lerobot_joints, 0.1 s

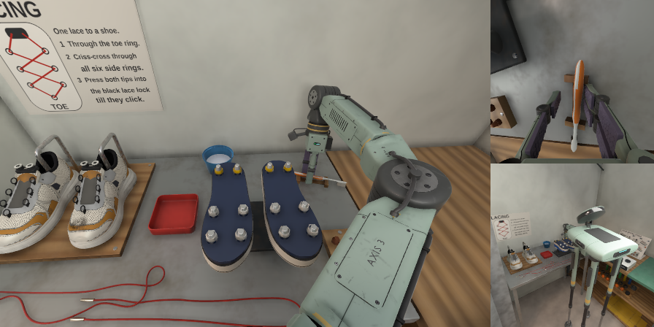R joints 45 99 -94 62 107 -107 114, 784 -147 27, -31 4 -95, 95 -10 -31, 40. Torso joints 599. Base. Head 6 40. Camera 241 8 519, 76 8 -64, 10 -99 0
{"j1.pos": 44.6, "j2.pos": 98.6, "j3.pos": -93.7, "j4.pos": 61.5, "j5.pos": 106.7, "j6.pos": -107.3, "j7.pos": 113.9, "grip.pos": 33, "t1.pos": 599.3, "forward.pos": 0.0, "left.pos": 0.0, "turn_left.pos": 0.0, "pan.pos": 5.8, "tilt.pos": 40.0}

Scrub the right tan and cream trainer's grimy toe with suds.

{"j1.pos": 46.1, "j2.pos": 100.2, "j3.pos": -92.6, "j4.pos": 63.9, "j5.pos": 106.5, "j6.pos": -105.4, "j7.pos": 114.7, "grip.pos": 33, "t1.pos": 599.7, "forward.pos": 0.0, "left.pos": -0.1, "turn_left.pos": 0.0, "pan.pos": 5.7, "tilt.pos": 39.9}
